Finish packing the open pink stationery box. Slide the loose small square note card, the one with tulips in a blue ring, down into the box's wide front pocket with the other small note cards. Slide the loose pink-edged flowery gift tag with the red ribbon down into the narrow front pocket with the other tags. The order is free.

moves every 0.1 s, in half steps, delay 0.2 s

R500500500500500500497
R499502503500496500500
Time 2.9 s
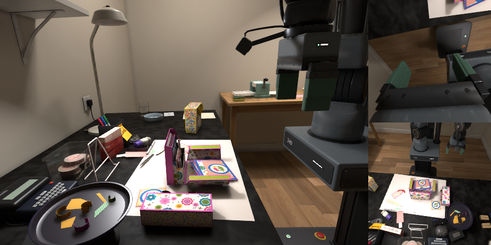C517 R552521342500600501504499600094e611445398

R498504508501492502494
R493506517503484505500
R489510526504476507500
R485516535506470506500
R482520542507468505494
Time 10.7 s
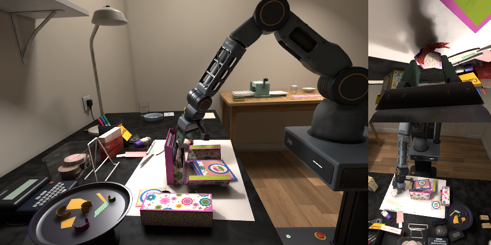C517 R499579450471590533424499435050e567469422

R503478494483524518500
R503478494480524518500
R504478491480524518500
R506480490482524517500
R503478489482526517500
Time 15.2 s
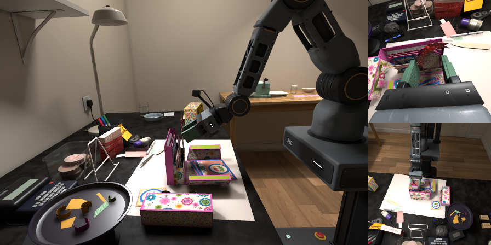C517 R499560412414550503503500600050e579458410

R502524499500500496500
R502528499501500493500
R502532499499500489500
R504532500500500487500
R503532501501500488500
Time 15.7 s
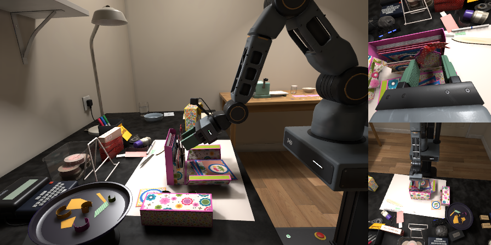C517 R499568412416554503503500600050e574462410

R503530501501500488500
R503522501
R503512501
R502506499499500498500
hold
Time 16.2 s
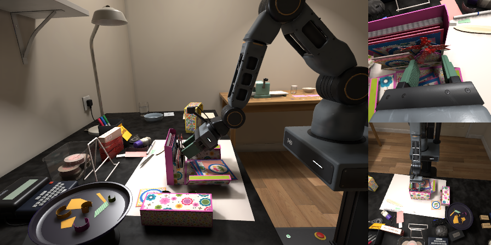C517 R500575412421561503503499600050e570465410

hold
R500500500500500500510
R500500500500500500506
hold
hold
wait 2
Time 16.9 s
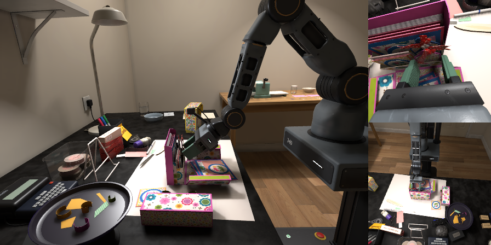C517 R500576412422562502503500600052e569465410

hold
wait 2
R504494500
R509486500500500500494
R515468499
R519450497499498498492
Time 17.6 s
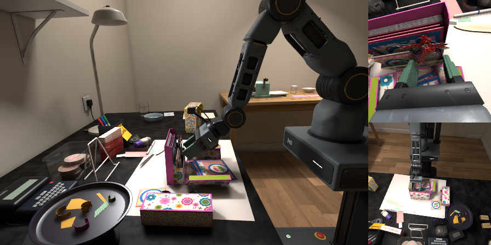C517 R500575412422562502503500600056e570465410

R512434484496498493500
R499428469493498488500
R484430450491496484492
R472434440490494482500
R468448438492494481492
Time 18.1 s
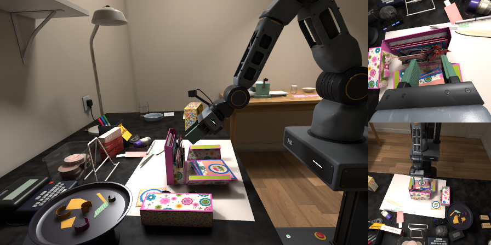C517 R502559407426567499501503600044e584454409

R469462435494494481500
R466472430495494478492
R465482423497494474500
R464500422500496470492
R467522427502498467500
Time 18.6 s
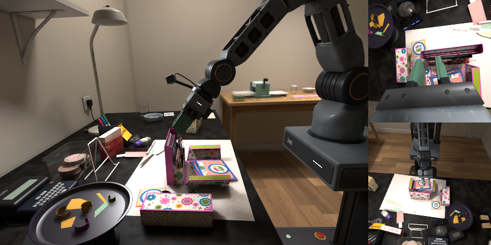C517 R493547389441580491497509600026e588452405

R471542438504498466492
R475560450504500466500
R482574462507504467496
R487582473509504470500
R492574481507504476497
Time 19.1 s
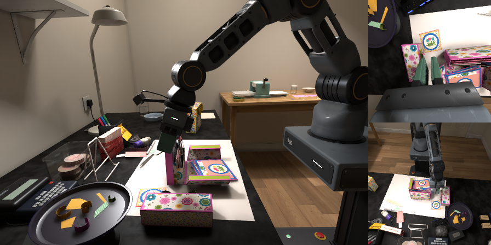C517 R485557372469595494500506600006e573464395

R494554489507504483500
R497532495504502491500
R501514497
hold
hold
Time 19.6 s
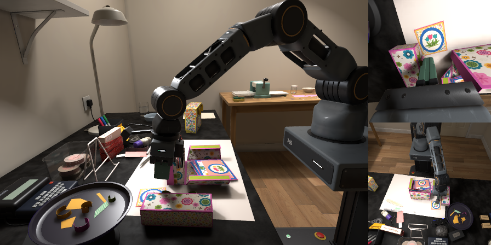C517 R484573368486599501503500600000e561480390

hold
R487504500
R471512502
R457524505
R450530504
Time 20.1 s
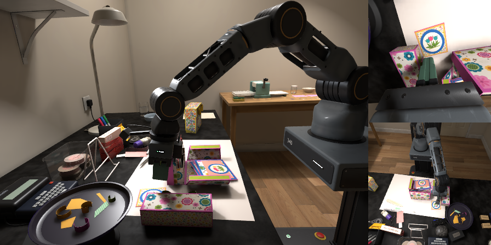C517 R482573368486599501503500600000e560481389

R459540504
R471548502500500500500
R485544501
R494534501
R498520501
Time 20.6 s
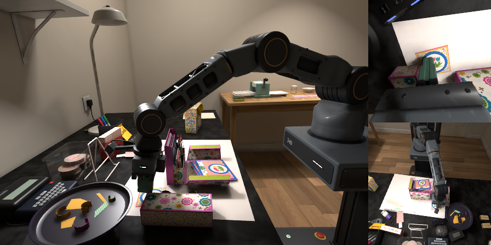C517 R471584369487599501503500600000e552497389

R500510500
R500506500
hold
hold
R509502500
R519502501
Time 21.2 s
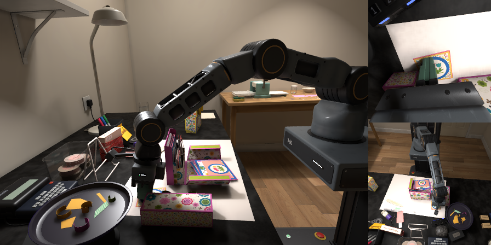C517 R471588369486599501503500600000e551501389

R533502502
R547502502
R555502500
R555502500
R555502500
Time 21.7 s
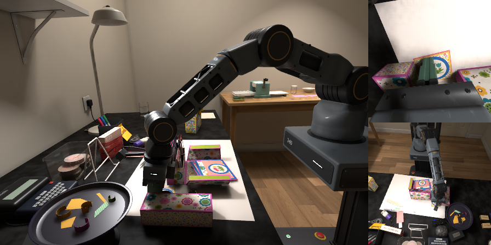C517 R479588369486599501503500600000e554493389

R556502499
R556502499
R556502499
R555502497
R555504497
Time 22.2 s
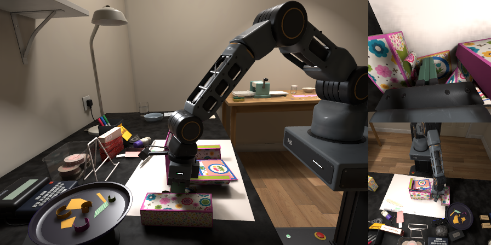C517 R494588369486599500503500600000e560481388

R555504497
R556502499
R556504499
R555504497
R554504496
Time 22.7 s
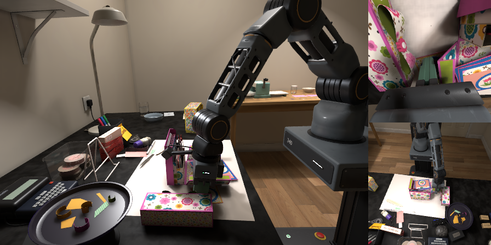C517 R510588368486599500503500600000e567473388

R551504493
R542504482
R531504469
R522504456
R517504448
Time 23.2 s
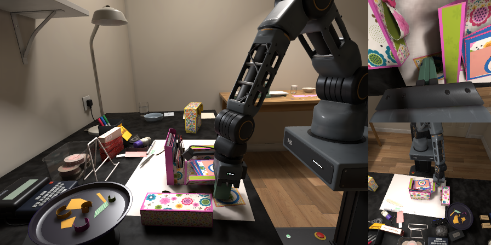C517 R523587365486599501503500600000e572468386

R512502446
R510502451
R507502462
R506502474
R501504486
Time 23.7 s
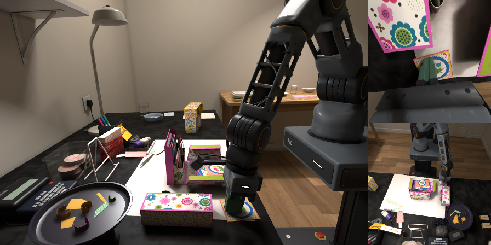C517 R527587353486599501503500600000e575468379

hold
hold
hold
R499496498500500500510
R497490499499500498529
R497482499502498495500
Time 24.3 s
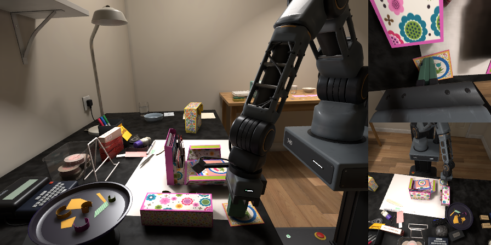C517 R528587350486599501503500600000e576469377

R498476501507498487540
R501474502509498479540
R502474504510498472540
R502474504508498468540
R502474504505498468540
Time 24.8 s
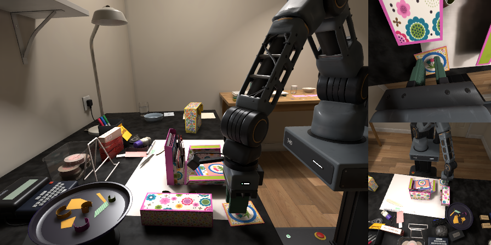C517 R528582351499600506501494600027e576468378

R502474504502498467540
R502478504498498467533
R501482502495498466500
R501486502494498467500
R499492503492498468500
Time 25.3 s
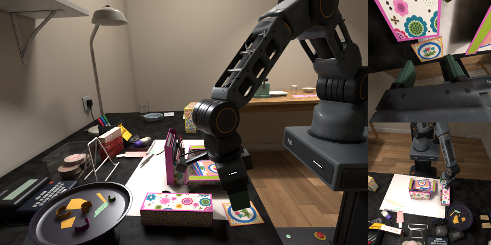C517 R528575351530595508497492600072e571472379

R499496503493498470500
R499500503495498478500
R499502503495498487500
hold
R500500500
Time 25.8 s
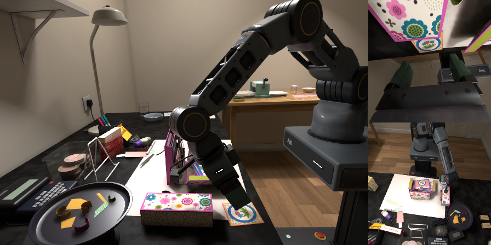C517 R528573352553585504494500600083e564481380

hold
hold
R500514500502500499500
R500530500
R502544499502498499500
R502548499
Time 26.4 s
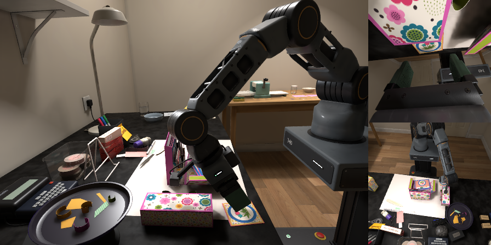C517 R528575352555584504494500600083e563482380

R503542501
R503530501
R500518500
R500512500
hold
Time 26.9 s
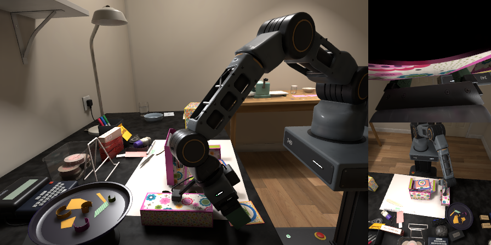C517 R529586352555583505493499600083e560489378

hold
hold
R500508500503500501500
hold
R500508500502500499494
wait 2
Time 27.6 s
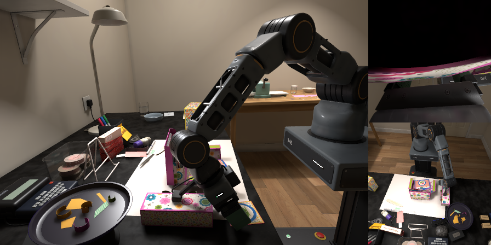C517 R529586352554584505492499600082e560490378

hold
hold
R501508502501500502494
hold
R501508502502500499500
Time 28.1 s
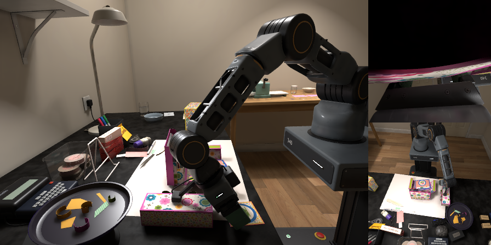C517 R529586352555583505492499600077e560490378

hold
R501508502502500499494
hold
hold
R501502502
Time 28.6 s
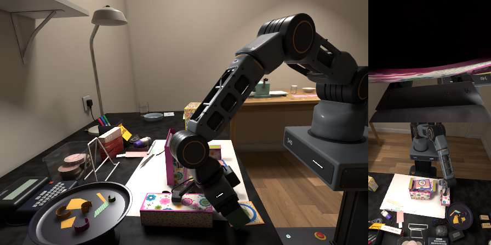C517 R529586352555584505492499600076e560490378

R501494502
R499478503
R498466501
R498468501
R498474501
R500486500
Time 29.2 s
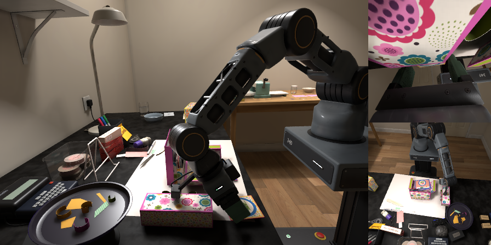C517 R528581352555584505492499600076e561487378

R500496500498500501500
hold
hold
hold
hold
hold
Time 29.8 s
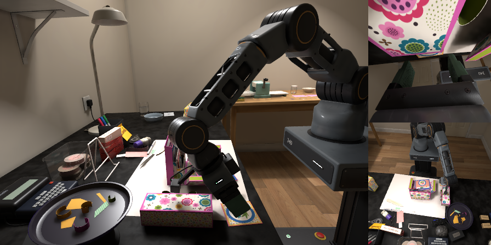C517 R528578352554584505492499600076e562485379

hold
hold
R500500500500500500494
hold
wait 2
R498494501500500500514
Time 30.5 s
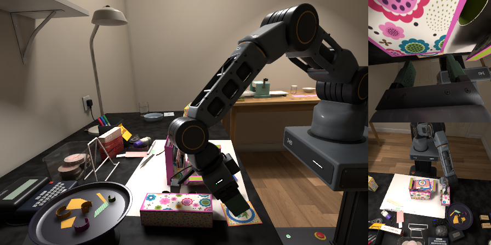C517 R528579352554584505492499600069e562485379

R497488499500500500518
R496480500
R496478500498502501500
R496484502
R498492501499500498500
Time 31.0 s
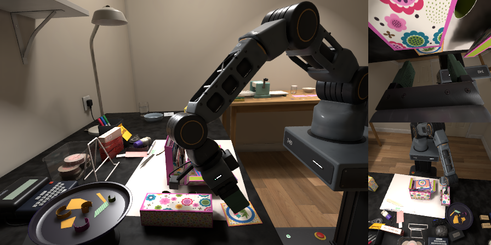C517 R527575352554584505493499600079e562484379

hold
R498500501
hold
hold
R500512500
R500528500
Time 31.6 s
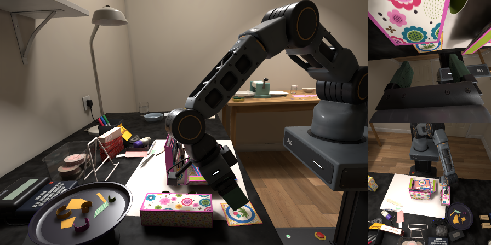C517 R527574352555584504493500600082e562483380

R500542500501502502500
R502548499
R502540499
R502528499
R501518502500500500500
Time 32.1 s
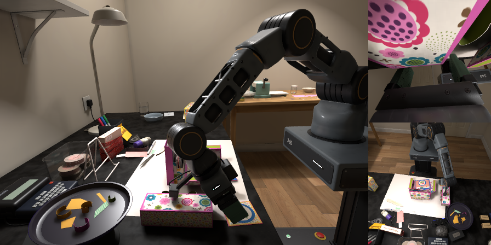C517 R527583352554584504494500600082e560487379

R501512502
hold
hold
R500506500500500500500
hold
hold
R500506500502500499494
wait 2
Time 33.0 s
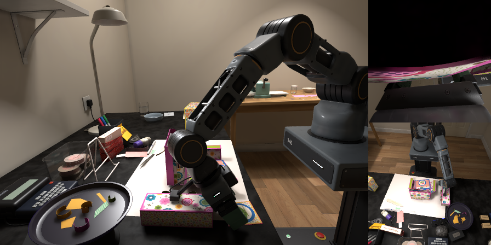C517 R527586352554584504494499600081e559490378

R501506502501500502494
hold
R501506502502500499494
hold
hold
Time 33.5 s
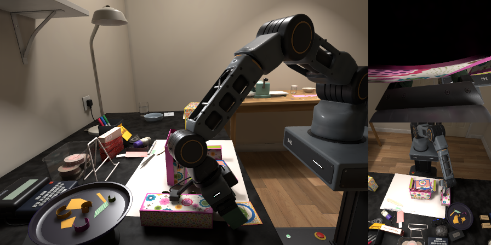C517 R527586352554584504494499600076e559490378

R501502502500500500500
R501494502
R501478502
R500464500
R497468499
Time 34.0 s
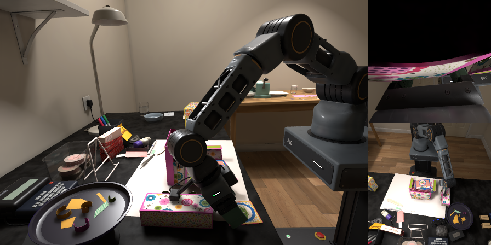C517 R527585352554584504494499600076e559490378

R497476499
R498486501
hold
hold
hold
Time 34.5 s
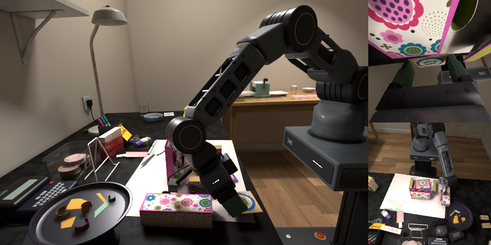C517 R527578352554584504494499600076e561486379

R499492503496500505500
R498482505492502511500
R497470511490504519500
R493462517487504526500
R491458521487506530500
R490460524488506532500
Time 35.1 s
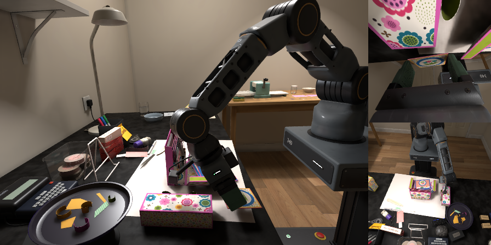C517 R526575353547588499495504600076e564479382

R487464527487506534500
R487466530489508533500
R483470532490508533500
R481474533491508534500
R481476536494508535500
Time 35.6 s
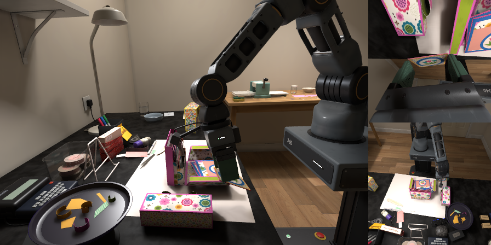C517 R523564360518597485498516599076e576462391

R482478537495508537500
R481482540497508536500
R479484541500510534500
R475488541501510536500
R475490541504508537500
